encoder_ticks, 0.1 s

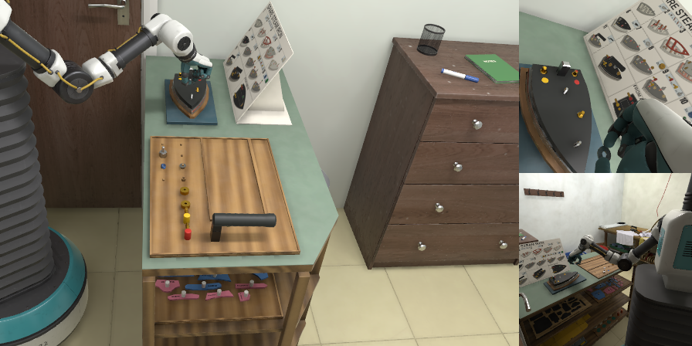R joints 34 6 83 14 -81 -13, 606 -243 124, 0 0 -100, 97 24 0, 5, tips 18 32 107, 18 60 108, 6 43 68, -10 41 61, -22 40 55. Torso joints 405. Base. Camera -318 -1451 979, 58 54 -61, 75 -65 13
2437,2111,2993,2210,1128,1898,5,18,32,107,18,60,108,6,43,68,-10,41,61,-22,40,55,405,0,0,2048

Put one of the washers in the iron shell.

2467,2084,2922,2204,1165,1862,2,18,33,106,18,57,107,6,43,68,-10,41,61,-21,40,55,405,0,0,2048
